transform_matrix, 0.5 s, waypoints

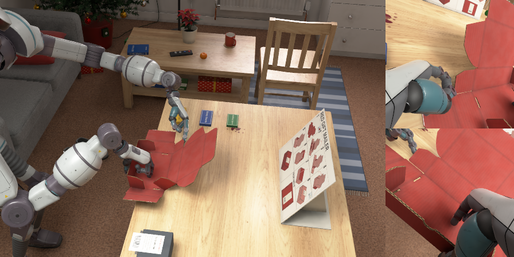R 647 -43 797, -9 -2 -100, 98 17 -9, 39, tips 22 20 153, 21 104 154, 8 54 91. L 731 233 806, -38 -74 -56, -91 18 38, 0, tips 44 -95 117, 40 -136 150, 7 -50 80. Base. Camera 1028 -1320 2161, -9 76 -64, 99 13 2
right matrix: -0.176 0.981 -0.088 0.647 0.984 0.175 -0.018 -0.043 -0.002 -0.089 -0.996 0.797; gripper: 0.039; thumb: 0.022 0.020 0.153; index: 0.021 0.104 0.154; middle: 0.008 0.054 0.091
left matrix: 0.180 -0.906 -0.384 0.731 -0.650 0.183 -0.737 0.233 0.738 0.382 -0.556 0.806; gripper: 0.000; thumb: 0.044 -0.095 0.117; index: 0.040 -0.136 0.150; middle: 0.007 -0.050 0.080
base: 0.000 0.000 0.000

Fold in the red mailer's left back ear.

right matrix: -0.177 0.975 -0.138 0.644 0.984 0.174 -0.029 -0.044 -0.005 -0.141 -0.990 0.784; gripper: 0.037; index: 0.021 0.102 0.155; middle: 0.008 0.055 0.090
left matrix: 0.182 -0.908 -0.377 0.734 -0.656 0.173 -0.735 0.231 0.733 0.381 -0.564 0.801; thumb: 0.045 -0.096 0.117; index: 0.040 -0.135 0.150
